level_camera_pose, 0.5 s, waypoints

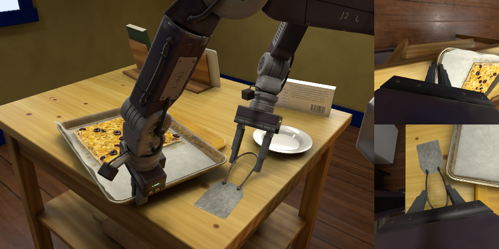R 159 510 752, -26 88 -40, -84 0 55, 60. L -101 494 597, -14 93 35, -52 -37 77, 10. Camera 535, 0 47 88, 100 -1 0
R540627438474588460416500555060 L475624399486593535448463577010

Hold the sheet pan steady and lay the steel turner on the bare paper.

R540625437474588460416500555050 L475624399487593534448464578000
